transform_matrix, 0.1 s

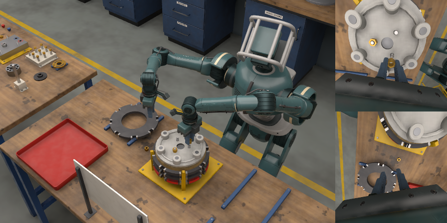R 428 -354 231, 0 0 -100, 87 49 0, 29. L 443 -106 216, 1 1 -100, -100 8 -1, 18. Base. Camera 1380 628 1490, -54 -50 -68, -65 76 -3
right matrix: -0.492 0.870 -0.002 0.428 0.870 0.492 -0.003 -0.354 -0.001 -0.003 -1.000 0.231; gripper: 0.029
left matrix: -0.084 -0.996 0.014 0.443 -0.996 0.084 0.011 -0.106 -0.013 -0.013 -1.000 0.216; gripper: 0.018
base: 0.000 0.000 0.000

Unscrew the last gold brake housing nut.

right matrix: -0.493 0.870 -0.002 0.443 0.870 0.493 -0.003 -0.309 -0.001 -0.003 -1.000 0.230
left matrix: -0.088 -0.996 0.010 0.450 -0.996 0.088 0.009 -0.075 -0.009 -0.010 -1.000 0.227; gripper: 0.000
